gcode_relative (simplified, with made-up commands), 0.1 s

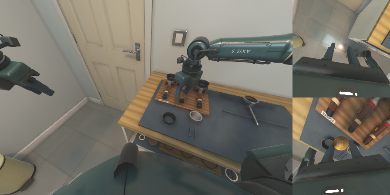R 435 -234 137, 0 1 -100, 34 -94 -1, 46. L 428 318 226, 29 -9 -95, -30 -95 0, 39. Base. Camera 110 -12 457, 71 -10 -70, -14 -99 0

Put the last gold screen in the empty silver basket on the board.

T1 G91 G1 X-16.2 Y-14.1 Z-9.6 A0.0 B0.0 C0.0 S36.9
